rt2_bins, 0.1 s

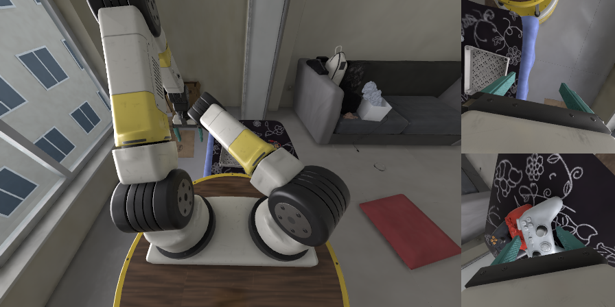R 524 -220 65, 49 -29 -82, -71 41 -57, 88. L 566 234 260, 0 0 -100, 0 100 0, 110. Camera -56 2 840, 67 1 -75, 2 -100 0

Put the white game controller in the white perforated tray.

0 128 128 127 128 128 128 51 128 128 128 128 128 128 0
